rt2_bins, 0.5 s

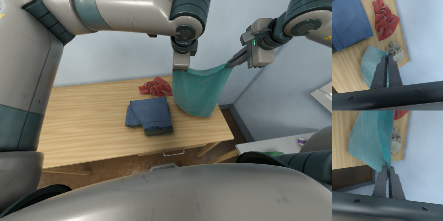R 507 -358 1225, 54 -4 -84, 84 -8 54, 6. L 528 -122 1225, 53 -9 -84, 82 -17 54, 6. Base. Head -9 57. Camera 124 -13 1524, 53 -8 -84, -15 -99 0

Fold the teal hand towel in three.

0 148 130 176 125 100 136 252 139 132 175 122 101 145 241 128 128 128 128 128
